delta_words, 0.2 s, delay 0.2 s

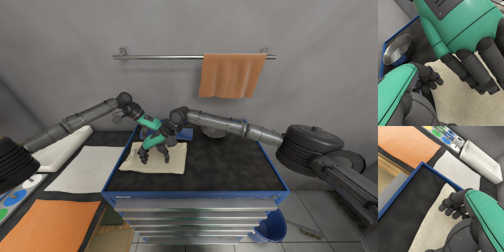R -131 413 311, 0 100 -9, -100 0 1, 70, tips 14 5 125, 21 89 126, 4 89 125, -12 90 122, -27 90 109. L -156 418 420, 0 100 -8, -100 0 1, 70, tips 15 -4 125, 21 -89 125, 4 -90 125, -13 -90 122, -28 -91 109. Base. Head 0 36. Camera 580, 0 61 79, 100 0 0

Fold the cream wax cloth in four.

R left 20 down 9 away 2 ccw 1t500500500i500500500m500500500r500500500l500501500 L right 6 down 3 away 1 open 1t500500500i500500500m500500500r500500500l500499500 B500500500 E499500
